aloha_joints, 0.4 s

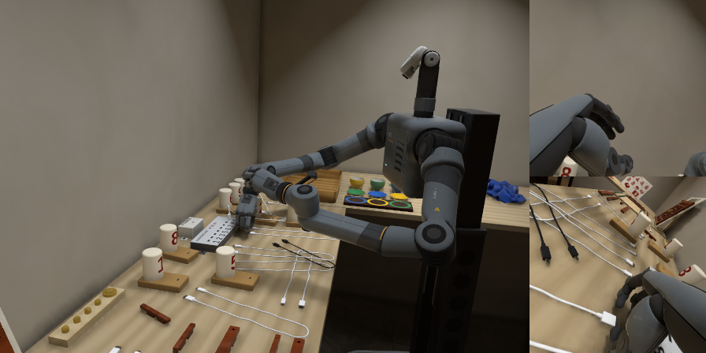R joints 46 37 -48 82 77 -58 -34, 624 -74 14, 0 -1 -100, 32 95 -1, 15, tips 17 24 108, 26 68 109, 6 43 75, -13 41 67. L joints 13 52 -29 109 -21 5 120, 593 100 257, 32 -87 -36, -82 -7 -57, 34, tips 17 -22 124, 26 -72 124, 6 -72 125, -13 -40 67. Torso joints 695. Base. Camera 574 1329 607, 0 -97 -26, -100 0 3
[0.223, 0.902, -0.501, 1.907, -0.360, 0.087, 2.088, 0.35, 0.017, -0.022, 0.124, 0.026, -0.072, 0.124, 0.006, -0.072, 0.125, -0.013, -0.040, 0.067, 0.799, 0.641, -0.843, 1.426, 1.342, -1.020, -0.594, 0.15, 0.017, 0.024, 0.108, 0.026, 0.068, 0.109, 0.006, 0.043, 0.075, -0.013, 0.041, 0.067, 0.695, 0.000, 0.000, 0.000]

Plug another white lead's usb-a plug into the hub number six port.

[0.223, 0.902, -0.501, 1.908, -0.360, 0.086, 2.088, 0.35, 0.017, -0.022, 0.124, 0.026, -0.072, 0.125, 0.006, -0.072, 0.124, -0.013, -0.041, 0.066, 0.794, 0.640, -0.845, 1.426, 1.338, -1.016, -0.595, 0.16, 0.017, 0.024, 0.108, 0.026, 0.068, 0.109, 0.006, 0.044, 0.075, -0.013, 0.041, 0.067, 0.695, 0.000, 0.000, 0.000]
